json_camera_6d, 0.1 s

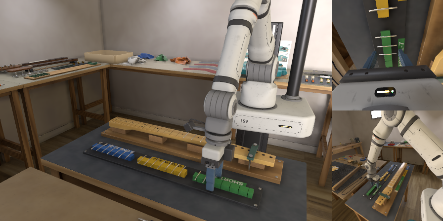R 137 196 703, 0 94 34, 48 -30 83, 62. Base. Camera 456, 0 -94 -35
{"arm": {"position": [0.137, 0.196, 0.703], "rotation": [-0.880, -0.164, 0.446, 0.475, -0.299, 0.828], "gripper": 0.062}, "base": [0.000, 0.000, 0.000]}

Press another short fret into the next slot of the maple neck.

{"arm": {"position": [0.137, 0.196, 0.703], "rotation": [-0.880, -0.165, 0.445, 0.475, -0.299, 0.828], "gripper": 0.062}, "base": [0.000, 0.000, 0.000]}
